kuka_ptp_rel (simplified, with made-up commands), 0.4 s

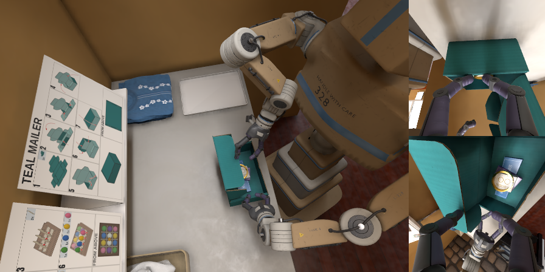R joints 111 0 -122 132 -68 -43 54, 382 -88 1020, 62 20 -76, -77 29 -56, 54, tips 0 -35 146, 0 36 146. L joints 70 8 -93 41 -60 36 -76, 418 35 896, -24 -67 -70, 94 -34 1, 16, tips 0 18 145, 0 -14 144. Torso joints 586. Base. Camera 643 197 1942, -17 -43 -89, -85 52 -9

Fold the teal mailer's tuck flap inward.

R: PTP_REL {A1 5.64, A2 22.04, A3 10.49, A4 -18.80, A5 10.93, A6 43.02, A7 -30.60}
R: GRIP(57.2)
R: SET_thumb({thumb_x 0.0, thumb_y -1.8, thumb_z 1.0})
L: GRIP(23.6)
